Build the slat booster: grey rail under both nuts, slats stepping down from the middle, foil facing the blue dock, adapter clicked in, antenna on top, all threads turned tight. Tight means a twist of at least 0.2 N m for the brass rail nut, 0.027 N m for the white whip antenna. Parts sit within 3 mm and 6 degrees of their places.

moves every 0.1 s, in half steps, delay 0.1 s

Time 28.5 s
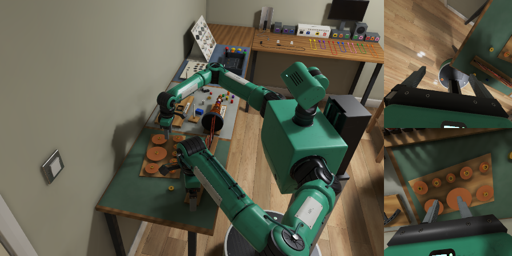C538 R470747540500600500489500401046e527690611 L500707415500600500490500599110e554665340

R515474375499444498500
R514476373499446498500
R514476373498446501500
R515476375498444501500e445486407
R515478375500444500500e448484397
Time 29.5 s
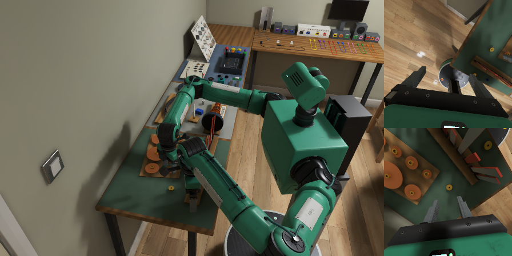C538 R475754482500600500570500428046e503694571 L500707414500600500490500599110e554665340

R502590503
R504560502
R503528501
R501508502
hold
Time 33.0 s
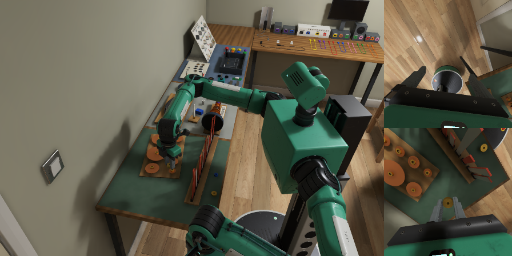C538 R476739482500600500570500428026e504686571 L509712354500600500437500577110e592682319

hold
hold
hold
B499497496
B495489483
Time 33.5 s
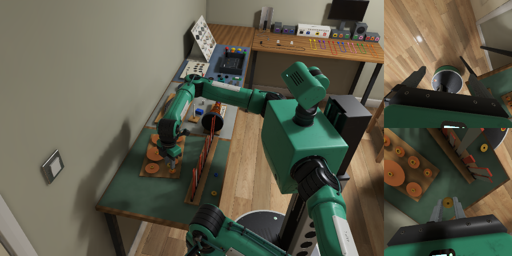C538 R476739483500600500569500428026e504687572 L509712354500600500437500578110e592681320

L503496505 B488478465
B483469451
R506496513 B481465446
B483468450
B488477463
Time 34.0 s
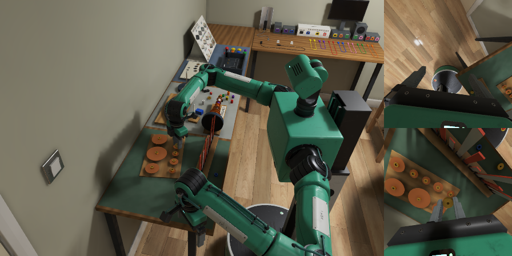C538 R486739525500600499556499417026e529687607 L497711393500600499451500587110e572681343

B494489482
hold
hold
hold
hold
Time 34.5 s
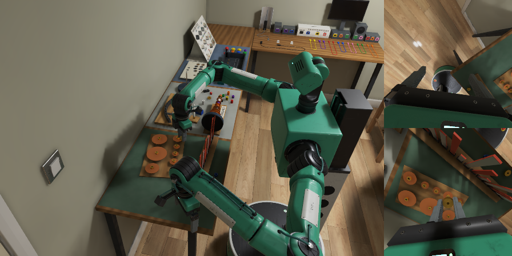C538 R488739529500600500554500416026e533687612 L495713397500600500453500589110e569682347

hold
hold
hold
R498504523500506500500
R492510553500512500500
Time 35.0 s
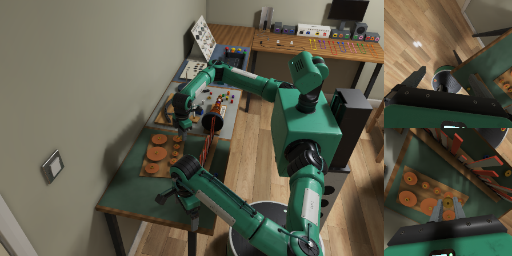C538 R488740533500600500551500414026e534687614 L495712397500600500453500589110e570682347

R487516585500520500500
R483520605500526500500
R481524616500530500500
R481524619500530500500
R481524619501530502500
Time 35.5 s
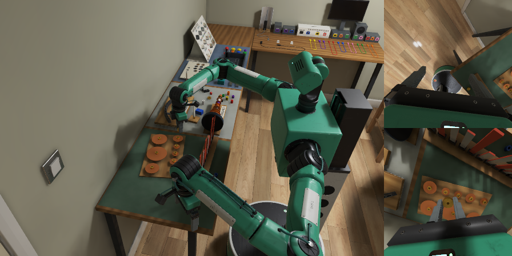C538 R482746563501600499528499404026e545691629 L495712398500600500454500589110e570682347

R481524619501530502500e543510546
R479524620500530500500e542508542
R479524620500528500500e538510535
R479526620501528502500e534512530
R479524620501528502500
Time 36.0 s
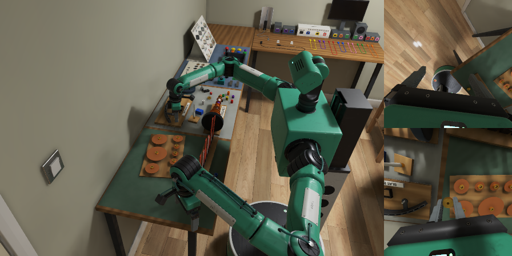C538 R476753595500600500501500400026e557694641 L495712398500600500453500589110e570682347

R481524619500530500500
R479524617500532500500
R480522614501530502500
R482520606501526502500
R486516584501520502500 L503498501
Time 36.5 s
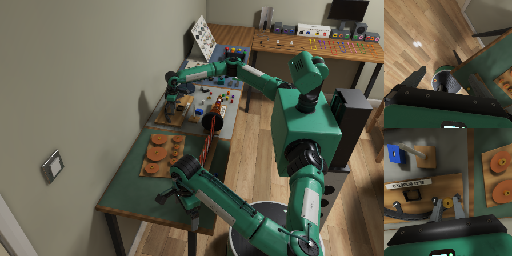C538 R471759623500600499476499403026e562698645 L495712398500600500454500589110e570682347

R492510556503514501500
R496502527503508501500
hold
hold
hold
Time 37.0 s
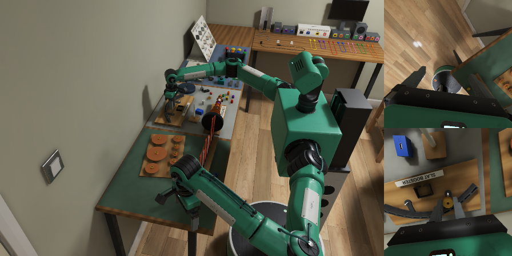C538 R470761631500600500469500405026e562698645 L496712398500600500454500589110e570682347

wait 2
R504514499
R504528499
R504532499
R503526501
R501518502
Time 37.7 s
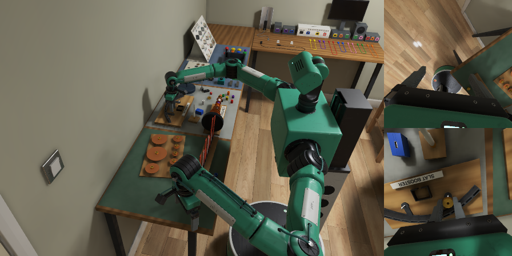C538 R470767631500600500469500405026e562701645 L495712398500600500454500589110e569682347

R500510500
R500508500
R503510501
R503512501
R503512501
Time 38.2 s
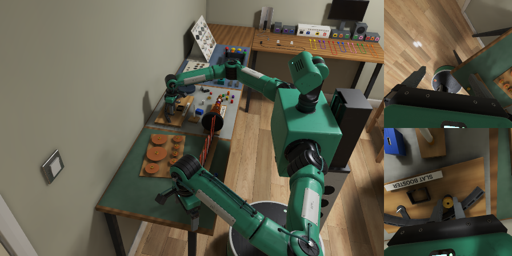C538 R470771631500600500469500405026e562702644 L496712398500600500454500589110e570682347

hold
hold
hold
R502504499500548500500e495496496
R502504499500598500500
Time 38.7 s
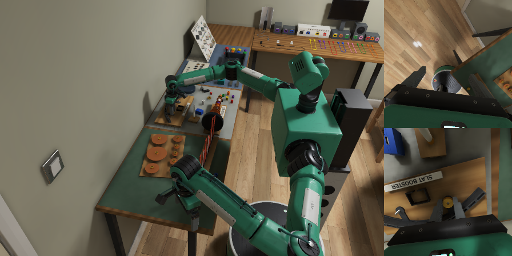C538 R470771631500600500457500410026e562702644 L496712398500600500454500589110e569682347

R502504499498618501500
R502504499498620501500
R502504499500620500500
R502504499500620500500
R503504501500620500500e495498496
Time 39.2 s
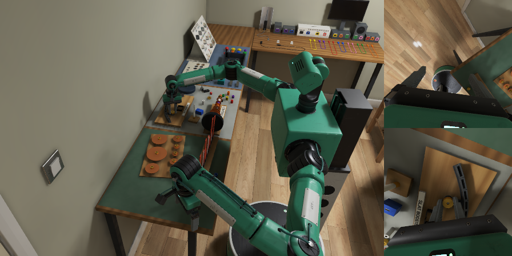C538 R470771631500600500400500509026e562702644 L496712398500600500454500589110e569682347

R503504501500620500500
R503504501500618500500
R504504499500620500500
R504504499500620500500
R504504499500620500500e493498497
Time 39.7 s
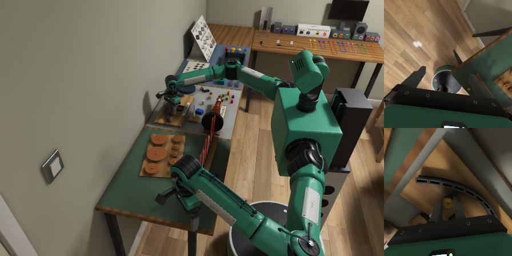C538 R470771631500600499453500588026e562702644 L496712398500600500454500589110e570681347

R503502498500620500500
R503502498500620500500
R503502498500618500500
R503502498500618500500
R503502498500620500500
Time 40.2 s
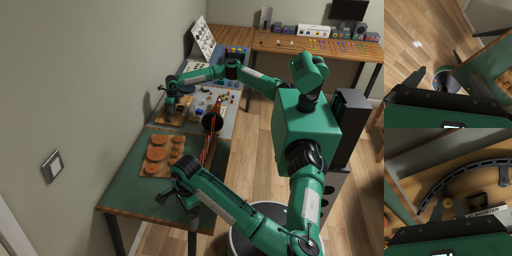C538 R470771631499600500558501582026e562702644 L496712398500600500454500589110e569682347

R503502498500620500500
R503502498500620500500e492496496
R503502498500620500500
R502502496500620500500
R502502496500620500500
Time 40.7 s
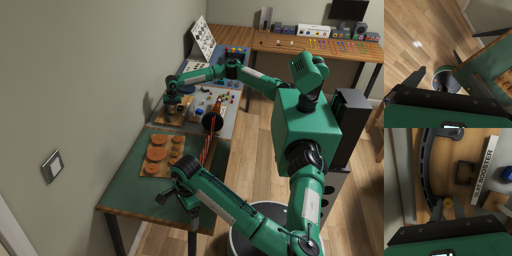C538 R470771631499600500596501473026e562701644 L496712398500600500454500589110e569682347

R502502496500618500500
R502502496500610500500
R502502496498570501500
R502500496498528501500
hold
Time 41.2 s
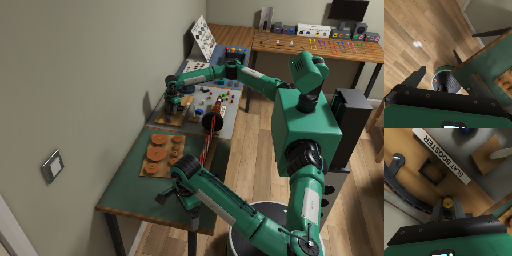C538 R470771631499600500561501421026e562702644 L496712398500600500454500589110e569682347

hold
R501502497500500500510
R501502497500500500507
hold
hold
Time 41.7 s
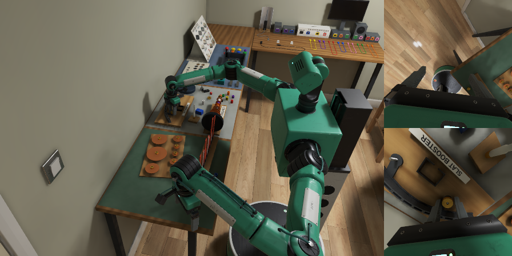C538 R470772631500600500561500421033e562702644 L495712398500600500453500589110e570682347

R503496501500492500500
R503496501500452500500
R503498501500408500500e496498498
R503498501500388500500
R502496499500384500500
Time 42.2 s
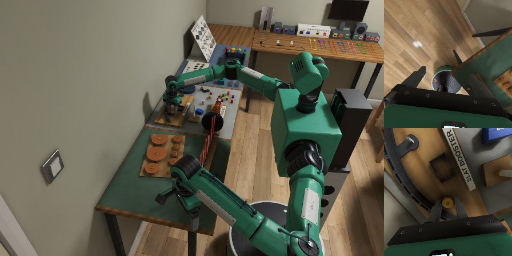C538 R470771631499600500597501476033e562702644 L495712398500600500453500589110e569682347

R502498499499382498500
R503500501500382500500e495498496
R503498501500384500500
R503498501500384500500
R503500501500384500500
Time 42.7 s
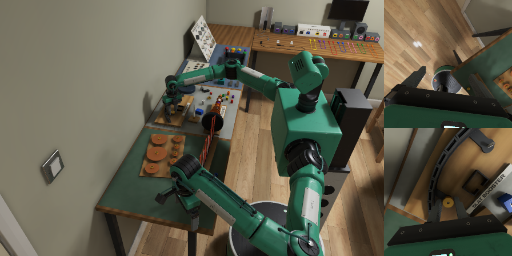C538 R470772631500600500566500575033e562701644 L496712398500600500454500589110e570681347

R500498500500384500500
R502498499500384500500
R502498499498384501500
R503496501498382501500e493496497
R503498501500382500500
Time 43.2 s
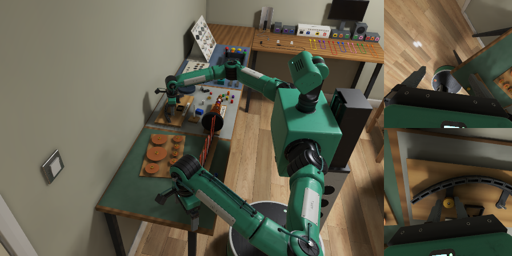C538 R470772631499600499474500596033e562702644 L496712398500600500454500589110e570681347

R502498499500384500500
R503498501500384500500
R501498502500384500500
R503498501500384500500
R502498499500384500500
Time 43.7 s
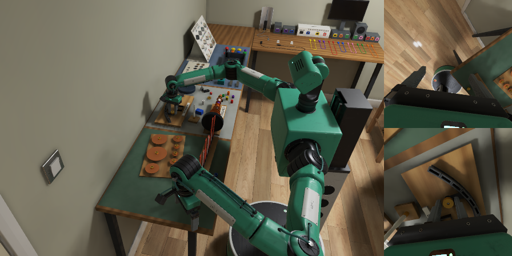C538 R470771631500600500402500521033e562702644 L496712398500600500454500589110e570681347

R502498499500384500500
R503498501500384500500e489496495
R503498501500382500500
R502498499500382500500
R503498501500392500467
